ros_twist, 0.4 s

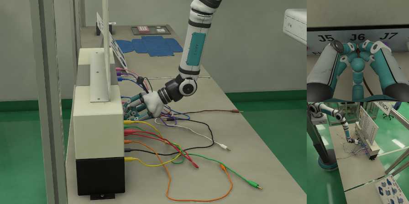R 643 -312 70, 87 -3 -49, -42 -57 -70, 17, tips 0 -16 147, 15 -5 147, 8 8 144, 13 -17 93, -9 -2 143. Base. Camera 728 1259 716, -11 -93 -35, -99 12 0

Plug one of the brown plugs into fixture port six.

twist: {linear: {x: 0.001, y: 0.000, z: -0.009}, angular: {x: 0.00, y: 0.00, z: 0.00}}
gripper: {position: 0.002}
thumb: {thumb_x: 0.000, thumb_y: 0.000, thumb_z: 0.000}
index: {index_x: 0.000, index_y: 0.000, index_z: 0.000}
middle: {middle_x: 0.000, middle_y: 0.000, middle_z: 0.000}
ring: {ring_x: 0.000, ring_y: 0.000, ring_z: 0.000}
little: {little_x: 0.000, little_y: 0.000, little_z: 0.000}
cmd_vel: {linear: {x: 0.000, y: 0.000}, angular: {z: 0.000}}
